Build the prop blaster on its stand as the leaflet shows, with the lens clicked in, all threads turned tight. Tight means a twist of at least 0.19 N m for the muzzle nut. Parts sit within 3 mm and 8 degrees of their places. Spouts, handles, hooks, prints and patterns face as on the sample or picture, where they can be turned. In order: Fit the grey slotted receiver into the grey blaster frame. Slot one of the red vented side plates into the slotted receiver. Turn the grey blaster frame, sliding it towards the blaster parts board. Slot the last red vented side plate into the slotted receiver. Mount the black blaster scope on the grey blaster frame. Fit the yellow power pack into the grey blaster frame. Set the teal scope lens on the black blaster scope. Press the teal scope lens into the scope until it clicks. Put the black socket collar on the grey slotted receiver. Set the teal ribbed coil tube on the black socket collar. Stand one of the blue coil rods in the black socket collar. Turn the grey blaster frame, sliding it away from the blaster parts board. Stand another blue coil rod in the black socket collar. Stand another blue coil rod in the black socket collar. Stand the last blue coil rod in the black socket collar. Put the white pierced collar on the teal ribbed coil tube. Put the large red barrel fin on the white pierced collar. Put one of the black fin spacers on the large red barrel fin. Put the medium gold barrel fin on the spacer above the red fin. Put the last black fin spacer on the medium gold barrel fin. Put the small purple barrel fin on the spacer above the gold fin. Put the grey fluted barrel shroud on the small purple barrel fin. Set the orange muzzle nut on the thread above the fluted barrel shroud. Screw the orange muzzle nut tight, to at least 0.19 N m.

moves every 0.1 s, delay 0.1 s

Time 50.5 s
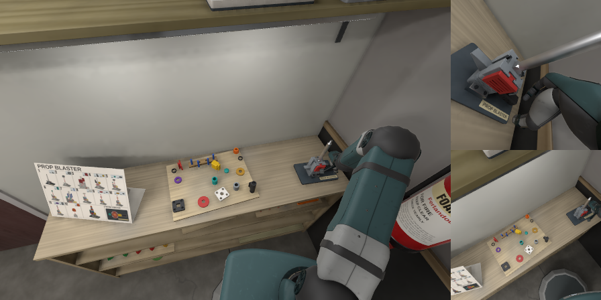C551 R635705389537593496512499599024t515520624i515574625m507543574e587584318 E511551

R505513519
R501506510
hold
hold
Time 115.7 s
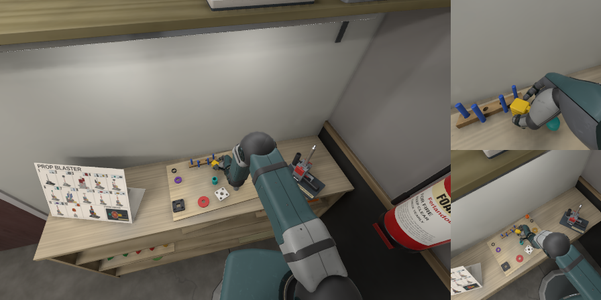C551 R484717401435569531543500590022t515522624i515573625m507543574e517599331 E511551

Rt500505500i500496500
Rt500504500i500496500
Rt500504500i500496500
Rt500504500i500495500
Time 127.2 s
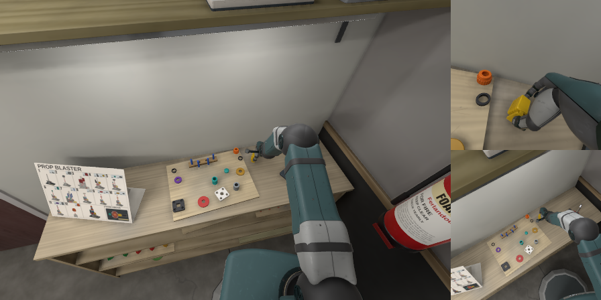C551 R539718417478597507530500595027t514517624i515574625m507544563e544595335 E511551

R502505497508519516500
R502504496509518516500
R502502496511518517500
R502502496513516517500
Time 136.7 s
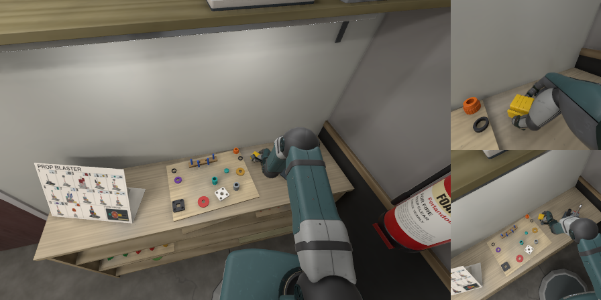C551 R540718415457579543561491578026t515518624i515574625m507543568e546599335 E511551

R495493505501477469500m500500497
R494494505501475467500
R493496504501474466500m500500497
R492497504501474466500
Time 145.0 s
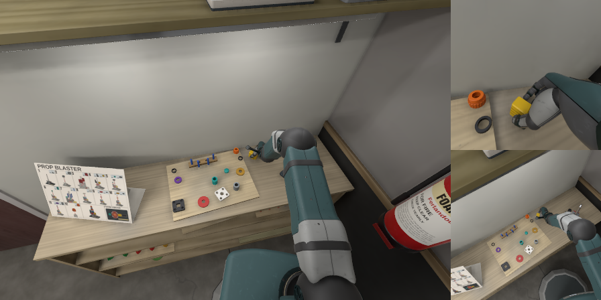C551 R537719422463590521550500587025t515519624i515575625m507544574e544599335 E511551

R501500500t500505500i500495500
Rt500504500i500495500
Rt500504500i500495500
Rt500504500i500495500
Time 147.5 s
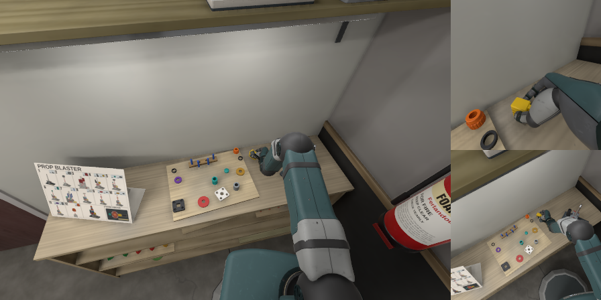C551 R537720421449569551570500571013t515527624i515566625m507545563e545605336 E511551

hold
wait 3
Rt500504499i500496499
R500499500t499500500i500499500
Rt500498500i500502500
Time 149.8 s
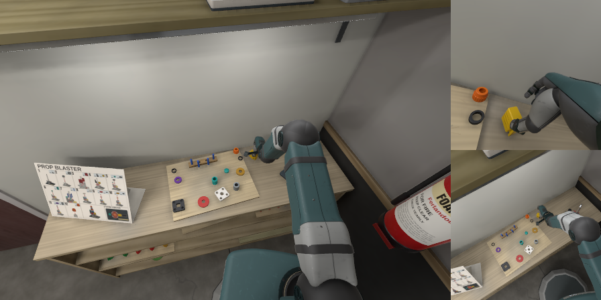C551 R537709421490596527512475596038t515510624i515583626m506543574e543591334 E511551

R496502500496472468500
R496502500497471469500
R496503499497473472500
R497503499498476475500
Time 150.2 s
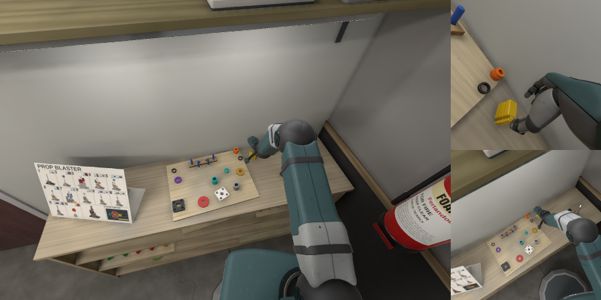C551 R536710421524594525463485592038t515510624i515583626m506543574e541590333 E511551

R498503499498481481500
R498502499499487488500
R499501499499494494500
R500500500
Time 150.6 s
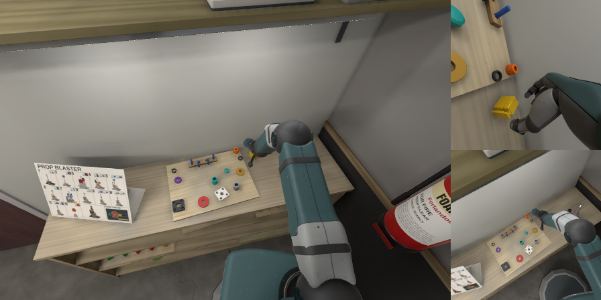C551 R536711421540587531440500580038t515510624i515583626m506543574e539591333 E511551

R500499501500500500500
R500500500
hold
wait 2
R501505500
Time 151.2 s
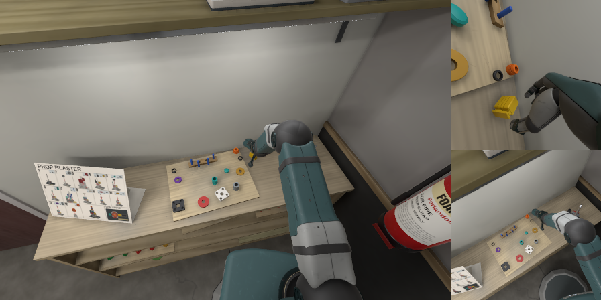C551 R536711421540586530439500579038t515510624i515583626m506543574e539591333 E511551

R501510501
R500515501
R500517500
R500515500
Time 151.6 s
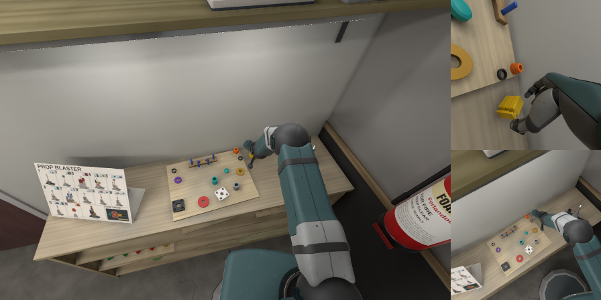C551 R536715421540586530439500579038t515510624i515583626m506543574e539594334 E511551

R500510500
hold
R500501500
hold
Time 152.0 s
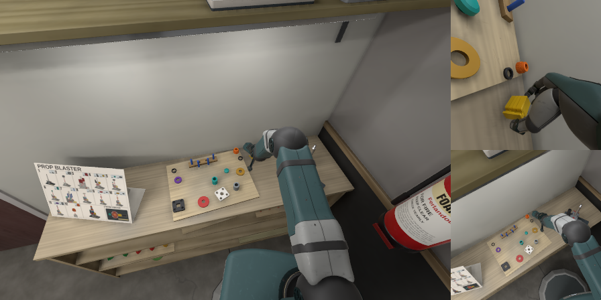C551 R536719421540586530439500579038t515510624i515583626m506543574e539598335 E511551

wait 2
Rt500506501i500495500
R500499500
Rt500505500i500495500
Rt500503500i500495500
Rt500504500i500494500
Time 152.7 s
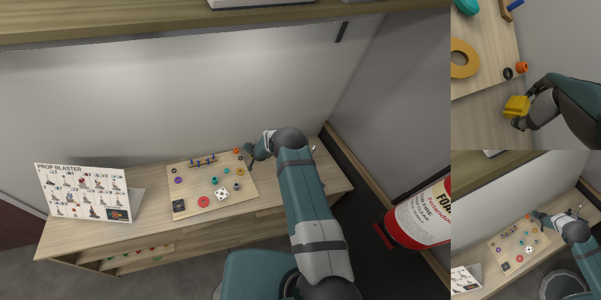C551 R536719421540586530439500579031t515515625i515578626m506543574e539598335 E511551

Ri500494500
Rt500502499i500497499
Rt501506499i501494499m500500498
R500500501499501501500t501510498i501491498m500500497
R501500501497505504500m500500497
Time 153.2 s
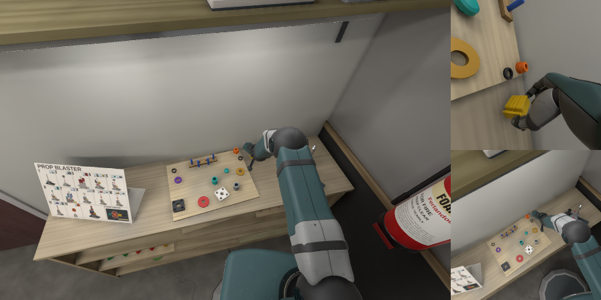C551 R536719421540587530439500580027t515517624i515574625m506543573e539598335 E511551

R502500501495509508500i501490499m500500497
R502499502493514512500m500500497
R502499503492518515500m500500497
R502500503493520516500m500500497
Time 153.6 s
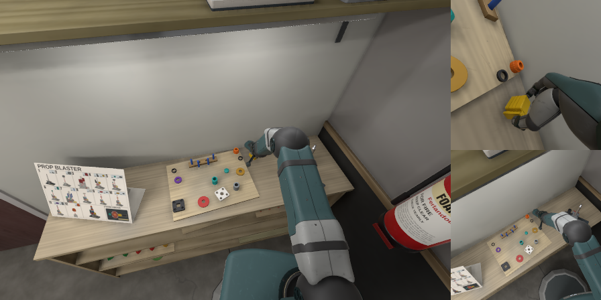C551 R537719421531593517453500588027t515517624i515574626m506543569e539598335 E511551

R503500502494521516500
R504501501495521515500t501510499m500500497
R504501501496521515500
R503501500498522515500
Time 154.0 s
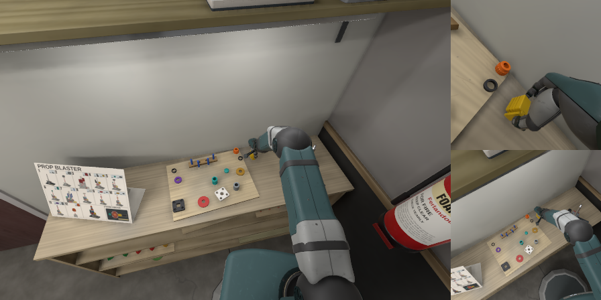C551 R537719422511599503482499598027t514517624i515574626m506543565e541599335 E511551

R503502500499522516500m500501498
R503503499500522516500
R503503499502521516500
R503503498503521516500
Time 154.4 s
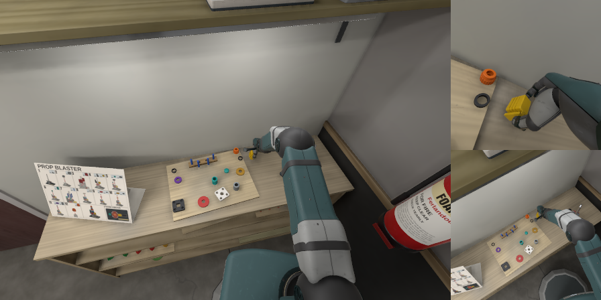C551 R537719422489599502515500599027t514517624i515574626m506544563e543599336 E511551

R503503498504521516500
R503501498506520516500
R503501497508519516500
R503501497509518516500
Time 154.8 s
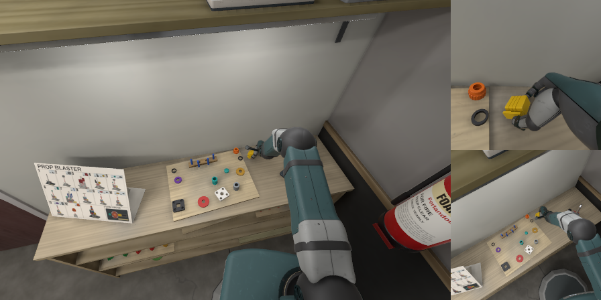C551 R538719421468593516544500590027t515517624i515574626m506544563e544599335 E511551

R502502497510517517500
R502502496512516517500
R502502496514514516500
R502502497512511514500
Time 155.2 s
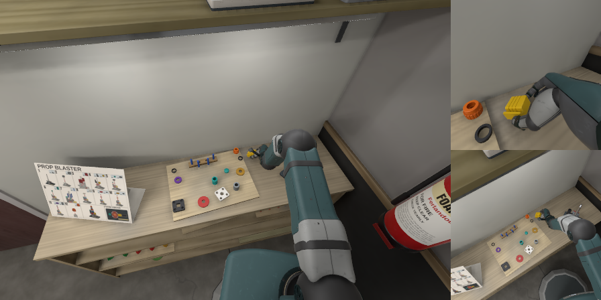C551 R538720421453579540564500576027t515517624i515574626m506544563e545601336 E511551

R501502498509508511500
R501501499506504506500
hold
hold
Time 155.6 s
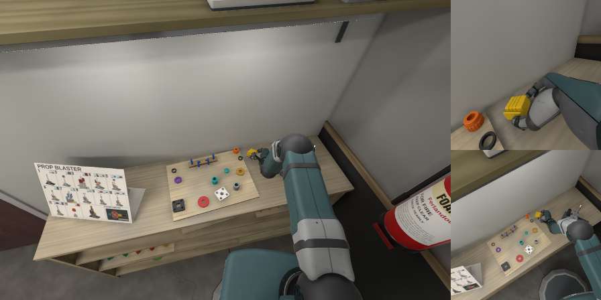C551 R538720421448567553572500570027t515517624i515574626m506544563e546606336 E511551

hold
hold
R500498500t501505499i501495499
Rt499500500i500499500
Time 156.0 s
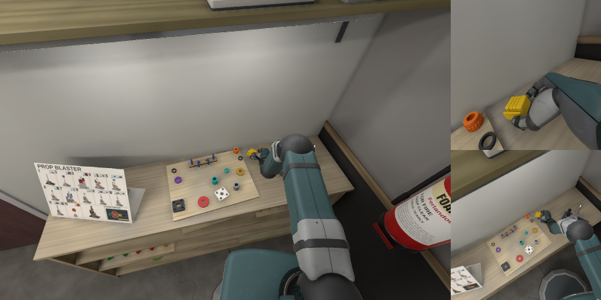C551 R538720421448567553572500570027t515517624i515574626m506544563e546606336 E511551

R500498500t500498500i500502500
Rt500496500i500504500
Rt501494500i500507500m500499503
Rt501497500m500500506
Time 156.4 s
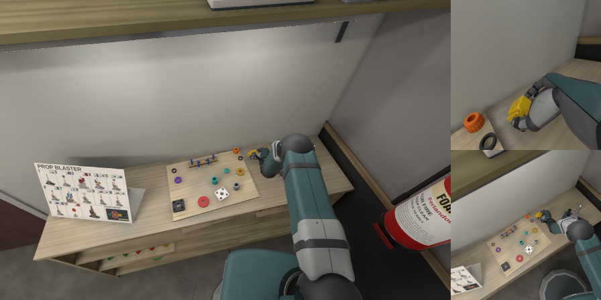C551 R538719421448567553572500570032t514514624i515578626m506544563e546606336 E511551

Ri500503500m500499507
Rt500501500m500500506
Rm500500505
hold
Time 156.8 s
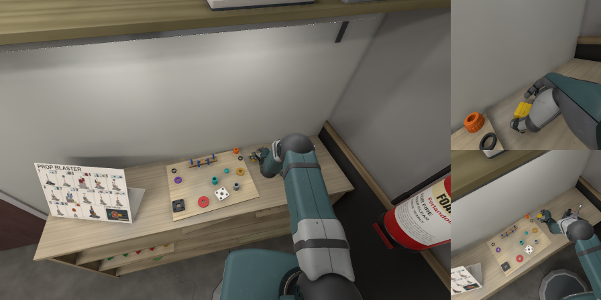C551 R538719421448567553572500570036t515512624i515582626m506543571e546606336 E511551

R500499500m500500502
R499492500500499498500i500499499
R498484501499497495500
R497476502499492489500
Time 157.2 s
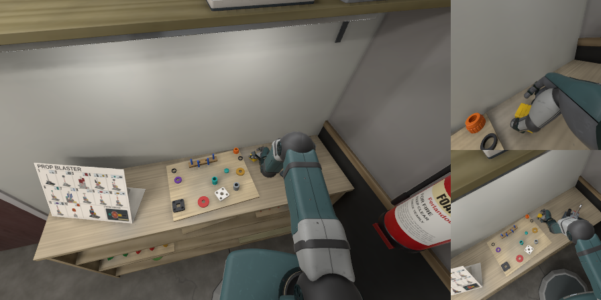C551 R538717421449568552571498571035t515512624i515581625m506543574e546604336 E511551

R496473503498487482500
R496477503498484476500
R497485502498482474500
R497493501498481473500
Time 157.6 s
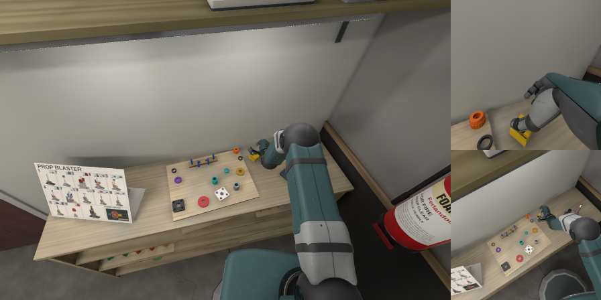C551 R537708422461582542553483583035t515512624i515581625m506543574e545594334 E511551

R497497501498480473500
R497500501498480473500
R497502500498480474500
R498503500498480474500
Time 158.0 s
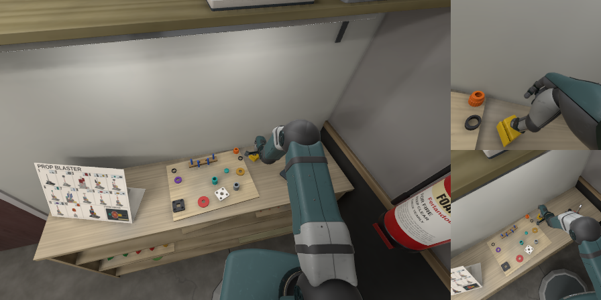C551 R537708421487594531517471594035t515512624i515581625m506543574e544591333 E511551

R498504500499480474500
R497506500499479474500
R497508500499479474500
R497510500499479475500
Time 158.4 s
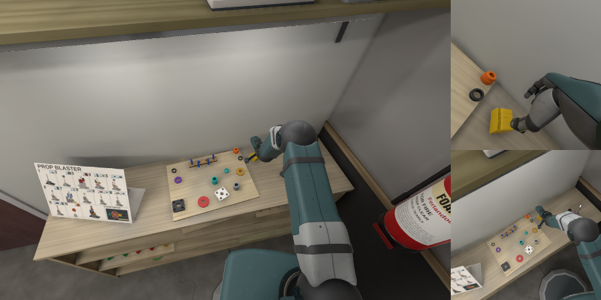C551 R538710421514594529477474594035t515512624i515581625m506543574e542591334 E511551

R497513499499479475500
R497516499499479475500
R497517500500480477500
R497516499500484482500
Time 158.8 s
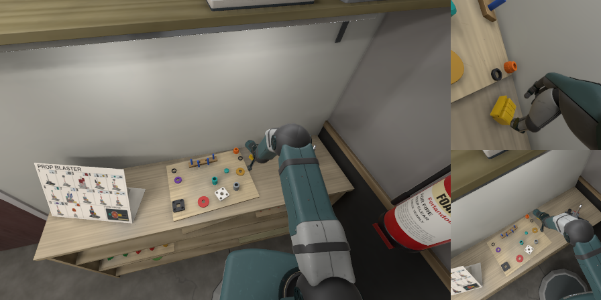C551 R537715421538585536443491582035t515512624i515581625m506543574e540595335 E511551

R498512499500489488500
R499506500500495494500
hold
hold
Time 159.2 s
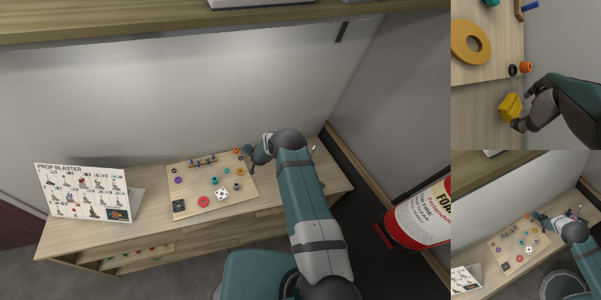C551 R537719422545579542432500573035t515512624i515581625m506543574e538600335 E511551

hold
hold
R502498499500505505500t500497500i500503500
R505496497501510511500
R509493496501517519500
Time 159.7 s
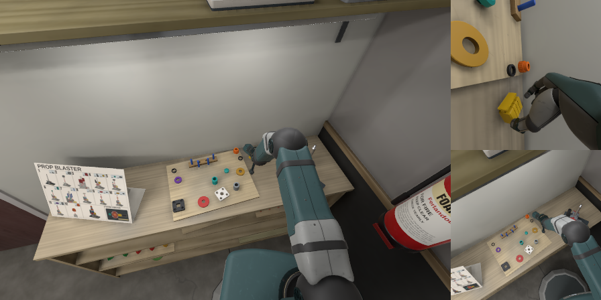C551 R538719421543581540435497576037t515511624i515582625m506543574e539599335 E511551

R512491495502523526500
R513490495503527531500
R512493495503528534500
R510495496503528535500
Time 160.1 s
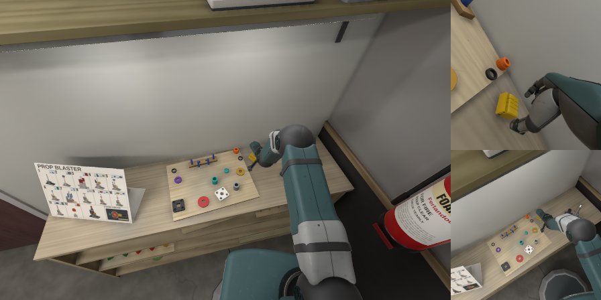C551 R541716419521593532471475592039t515510624i515583625m506543574e542596335 E511551

R508497497504528536500
R506499497505527537500
R504501498505526537500
R503502498505525537500
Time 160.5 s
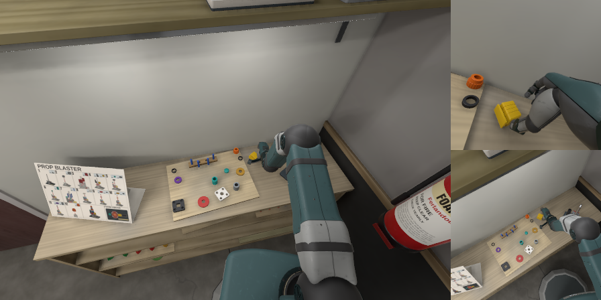C551 R543715418484592537526468591039t515510624i515583625m506543574e546596335 E511551

R502503497505524537500
R501504497505522536500
R500504498505519532500
R500503499504514524500
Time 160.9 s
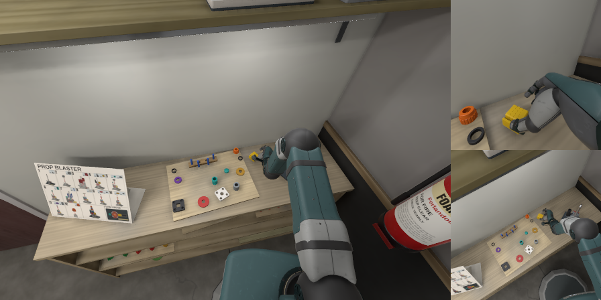C551 R542715417454571553567488574039t515510624i515584625m506543574e547600335 E511551

R500501500502509516500
R500501499501505508500
hold
hold
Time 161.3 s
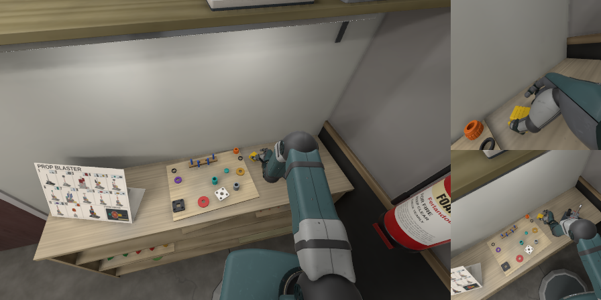C551 R541716417447559561576500565039t515510624i515584625m506543574e547604336 E511551

R501499501500500500500
hold
R500500500
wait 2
R500505499499499499500
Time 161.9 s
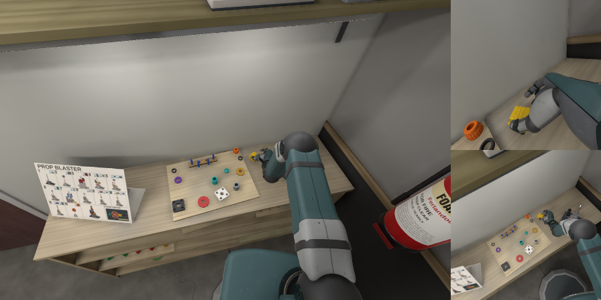C551 R542715417447559561576500565039t515510624i515584625m506543574e547604336 E511551

R500511498498499498500
R500516498
R500519498
R500516499
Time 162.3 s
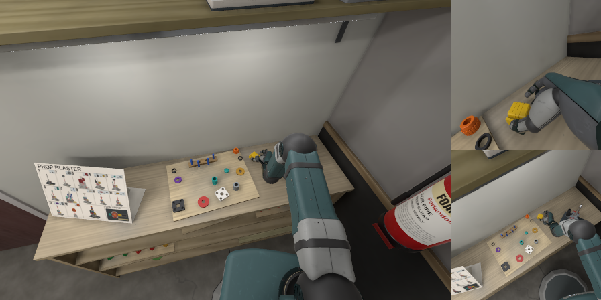C551 R542720417448561559575500566039t515510624i515584625m506543574e547607336 E511551

R500512500
hold
hold
hold
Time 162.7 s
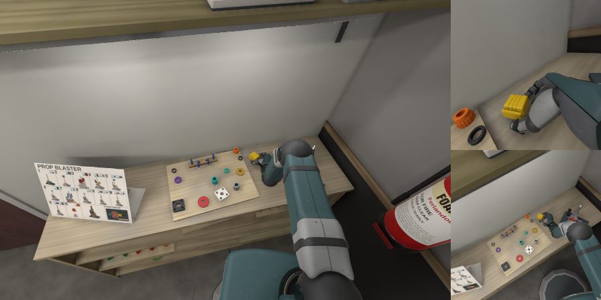C551 R541725417448561559575500566039t515510624i515584625m506543574e547612336 E511551

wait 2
Rt500506500i500494500
R500500500499500499500
hold
Rt500504500i500496500
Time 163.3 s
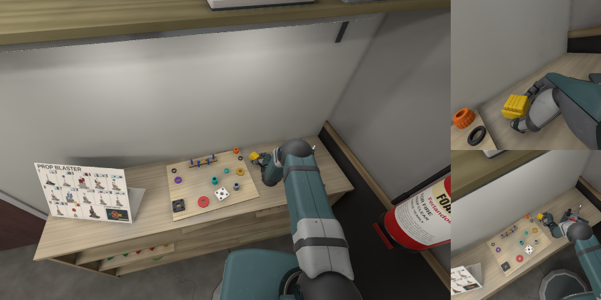C551 R541725417448562559575500566033t515514624i515579625m506543574e547612336 E511551

R500500500500500500500i500496500
Rt500503500i500496500
Rt501500500i500500501
Rt501506500i501495500m500500499
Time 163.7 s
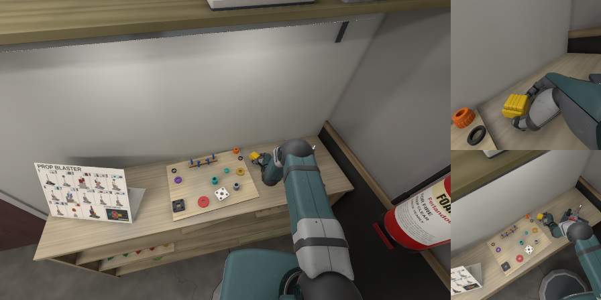C551 R541725417448562559575500566028t515516624i515576625m506543574e547611336 E511551

R500498500t501512498i501489498m500500497
R500492500500500499500t501515497i501485497
R500485500500498497500m500500497
R499483501499494490500t501516497i502484497m500500497
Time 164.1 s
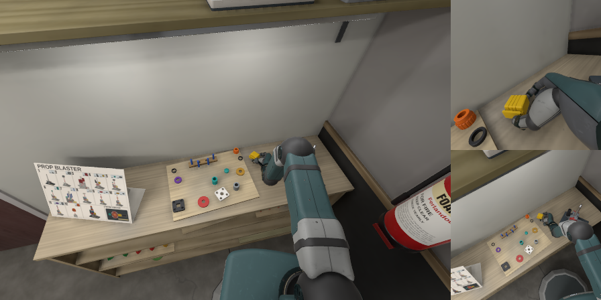C551 R542723417448563558575499567026t515518624i515574625m506543571e547610336 E511551

R497482503498489482500m500500497
R494484505497483472500m500500497
R493487505497477465500m500500497
R492490505497475462500
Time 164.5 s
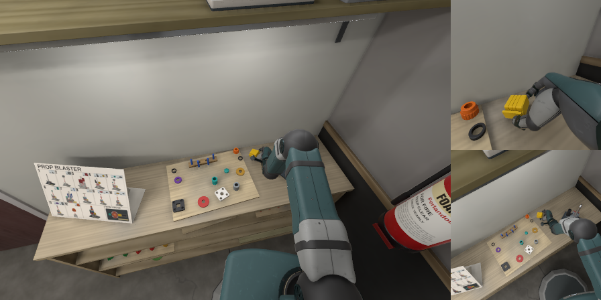C551 R541716418461579547557480580026t515518624i515574625m506544567e547602336 E511551

R492492505497474463500m500500497
R492493504497473463500
R492494503498473462500
R492495503498472463500m500501498
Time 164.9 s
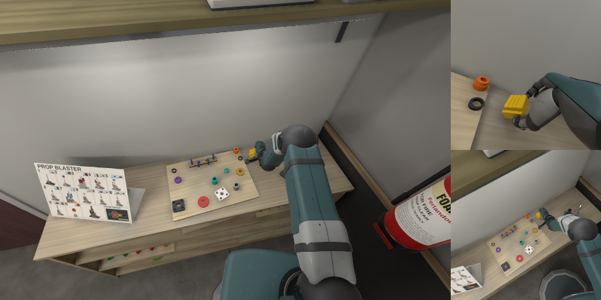C551 R539714419495594534506466594026t515518624i516574625m506544564e544596335 E511551

R492496503498472463500
R492497502499472464500
R493499501499473466500
R495501501499478472500
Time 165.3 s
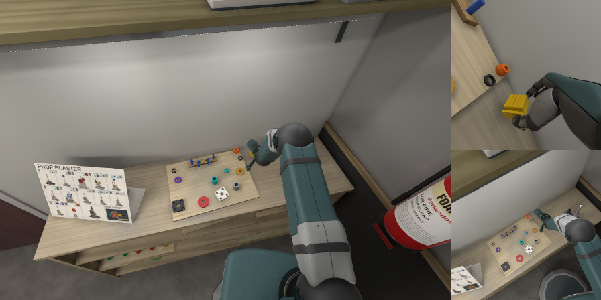C551 R537712420531588537453480586026t515518624i516574625m506545562e540594334 E511551

R496504500500483480500
R497509500500490488500
R498512500500495495500
R499509500500498498500
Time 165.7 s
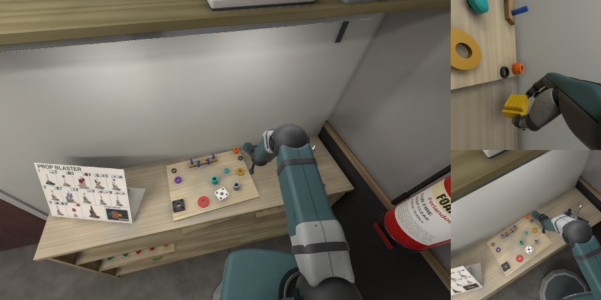C551 R536715421544578545433496574026t515518624i516574625m506545562e538595334 E511551

hold
hold
hold
hold
R501503500499502502500
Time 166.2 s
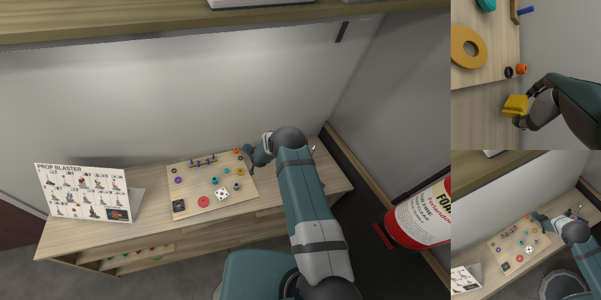C551 R536716421544577545432496573026t515518624i516574625m506545562e538597335 E511551

R501506500498504504500
R501507500498503504500
R500505501499502502500
R500503500
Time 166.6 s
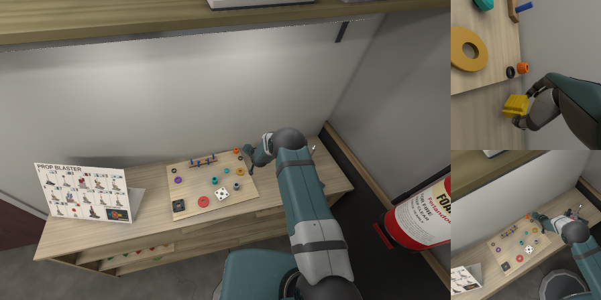C551 R536719421542580542435495576026t515518624i516574625m506545562e538599335 E511551

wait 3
Rt502508499i501492499
Rt501500500i500499500
Rt500498500i500502500
Rt500496500i500504500
R500502500t500493500i500508500m500499503
